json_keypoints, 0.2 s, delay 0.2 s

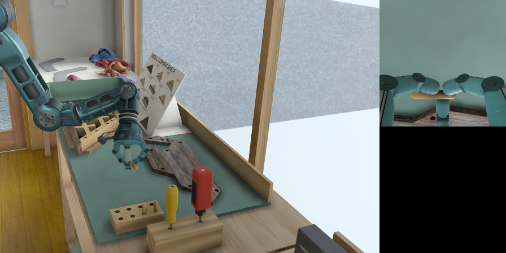R 436 -160 60, 3 2 -100, 37 93 3, 12, tips 0 -14 135, 8 5 136, -17 10 136. Base. Camera 99 -1331 725, 39 83 -39, 91 -41 4
{"arm": {"points": [432.9, -161.6, 179.8, 430.5, -174.5, 59.4, 442.1, -145.0, 60.2], "thumb": [0.0, -14.0, 134.7], "index": [7.9, 4.6, 136.1], "middle": [-16.7, 9.6, 135.9]}, "base": [0.0, 0.0, 0.000]}

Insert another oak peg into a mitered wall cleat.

{"arm": {"points": [385.3, -222.9, 183.1, 415.3, -212.1, 67.0, 427.1, -197.1, 73.2], "thumb": [0.0, -14.2, 134.3], "index": [3.6, 1.9, 133.2], "middle": [-12.5, 7.1, 133.7]}}
